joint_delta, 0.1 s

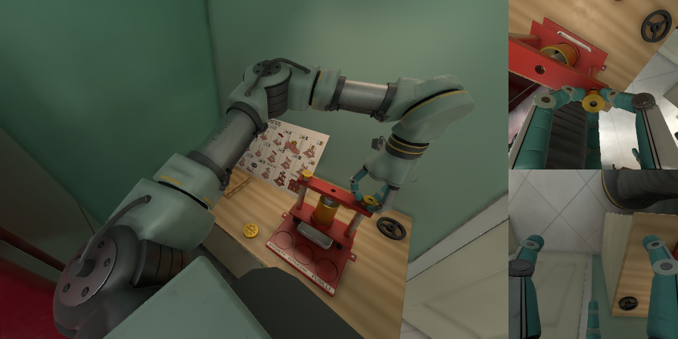R joints 81 59 -67 123 -135 134 127, 399 -289 190, 0 0 -100, 37 93 0, 142, tips 0 -82 147, 71 41 147, -71 41 147. L joints 111 18 -99 91 -103 105 11, 494 41 258, 0 0 -100, 89 -46 0, 25, tips 0 20 146, 17 -11 145, -18 -10 146. Torso joints 309. Base. Head 44 39. Camera 88 57 595, 56 53 -64, 69 -72 0

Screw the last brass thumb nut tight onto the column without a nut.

L514494478493525480135485t500487494i486512491m516510491 B500500500
